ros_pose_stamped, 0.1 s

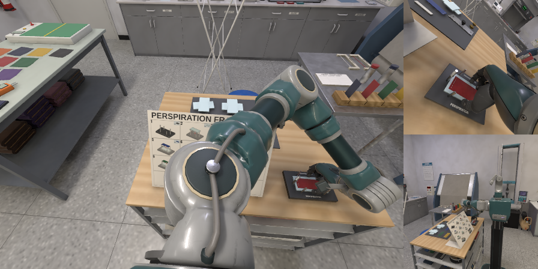R -337 -377 39, 1 -3 -100, -1 -100 3, 30, tips 15 16 124, 15 78 126, 6 44 74, -10 41 63, -22 40 57. Base. Head -86 50. Camera 52 -82 640, 5 -64 -77, -100 -7 0
pose: {position: {x: -0.3370, y: -0.3772, z: 0.0389}, orientation: {x: 1.000, y: -0.007, z: 0.006, w: 0.016}}
gripper: {position: 0.0304}
thumb: {thumb_x: 0.0153, thumb_y: 0.0156, thumb_z: 0.1240}
index: {index_x: 0.0154, index_y: 0.0780, index_z: 0.1256}
middle: {middle_x: 0.0064, middle_y: 0.0440, middle_z: 0.0736}
ring: {ring_x: -0.0096, ring_y: 0.0408, ring_z: 0.0633}
little: {little_x: -0.0218, little_y: 0.0398, little_z: 0.0574}
base: {forward: 0.0000, left: 0.0000, turn_left: 0.000}
head: {pan: -1.498, tilt: 0.874}

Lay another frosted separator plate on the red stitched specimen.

pose: {position: {x: -0.3371, y: -0.3771, z: 0.0492}, orientation: {x: 1.000, y: -0.007, z: 0.007, w: 0.016}}
gripper: {position: 0.0306}
thumb: {thumb_x: 0.0151, thumb_y: 0.0154, thumb_z: 0.1240}
index: {index_x: 0.0155, index_y: 0.0774, index_z: 0.1256}
middle: {middle_x: 0.0064, middle_y: 0.0437, middle_z: 0.0743}
ring: {ring_x: -0.0096, ring_y: 0.0408, ring_z: 0.0652}
little: {little_x: -0.0218, little_y: 0.0398, little_z: 0.0589}
base: {forward: -0.0001, left: 0.0000, turn_left: 0.000}
head: {pan: -1.496, tilt: 0.874}
